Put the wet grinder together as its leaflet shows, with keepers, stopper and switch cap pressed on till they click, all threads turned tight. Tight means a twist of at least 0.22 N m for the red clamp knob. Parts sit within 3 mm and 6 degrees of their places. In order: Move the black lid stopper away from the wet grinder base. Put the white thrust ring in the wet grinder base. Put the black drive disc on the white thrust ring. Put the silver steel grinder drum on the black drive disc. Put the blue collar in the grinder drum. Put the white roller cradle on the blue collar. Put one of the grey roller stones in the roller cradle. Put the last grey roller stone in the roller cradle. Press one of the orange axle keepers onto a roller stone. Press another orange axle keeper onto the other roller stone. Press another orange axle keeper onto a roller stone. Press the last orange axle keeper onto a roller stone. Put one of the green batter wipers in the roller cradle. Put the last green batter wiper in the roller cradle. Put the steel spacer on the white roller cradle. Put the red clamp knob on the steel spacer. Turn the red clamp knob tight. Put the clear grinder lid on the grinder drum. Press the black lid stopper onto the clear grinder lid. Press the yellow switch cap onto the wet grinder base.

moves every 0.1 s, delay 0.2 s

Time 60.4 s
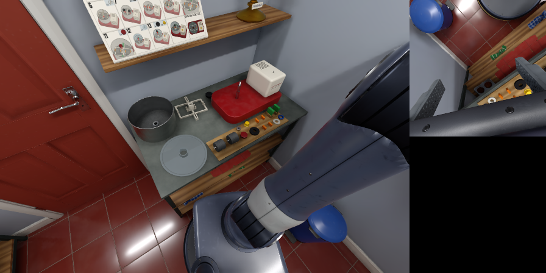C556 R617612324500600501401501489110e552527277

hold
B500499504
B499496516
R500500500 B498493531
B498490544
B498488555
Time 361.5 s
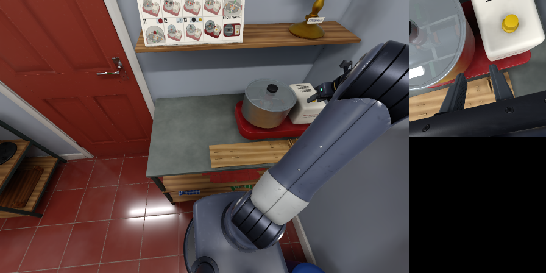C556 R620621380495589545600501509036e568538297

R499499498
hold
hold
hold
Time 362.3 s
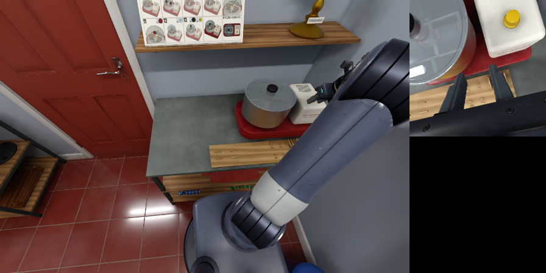C556 R620621379495589545600501509036e567537297

hold
hold
hold
hold
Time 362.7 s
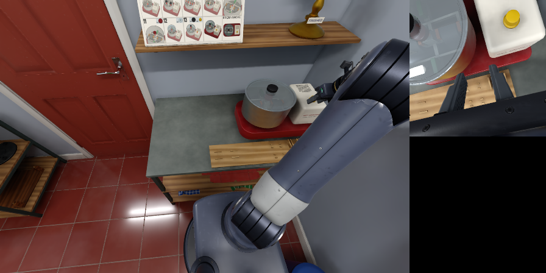C556 R620621379495589545600501509036e567537297

done
